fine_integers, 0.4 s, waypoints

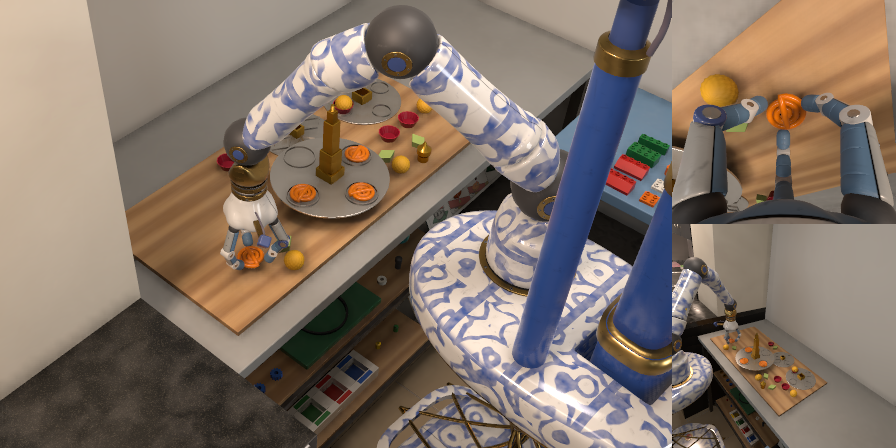R 433 280 41, -1 1 -100, 82 57 0, 45, tips 0 -30 146, 27 15 146, -27 15 146. Base. Camera -419 944 1188, 50 -51 -71, -69 -72 4
43272,27993,4105,-14458,-27802,-37,4498,0,-2953,14596,2690,1497,14620,-2741,1481,14570,0,0,0

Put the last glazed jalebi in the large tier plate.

54403,20577,7249,-14445,-27823,-41,3002,0,-2467,14462,1915,1085,14396,-1984,1096,14355,-18,-1,1
